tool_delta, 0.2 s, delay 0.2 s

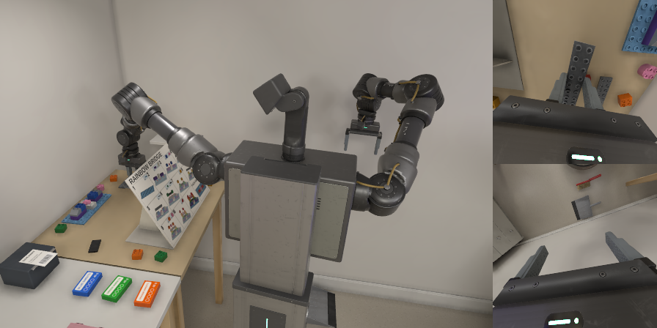R 488 585 1316, 0 100 0, -95 0 30, 110. L -493 764 1359, 0 100 1, -96 0 29, 31. Base. Camera 833, 1 45 89, 100 -1 0

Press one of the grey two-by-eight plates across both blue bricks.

R500500500500500500500 L597565486500501491470 B500500500
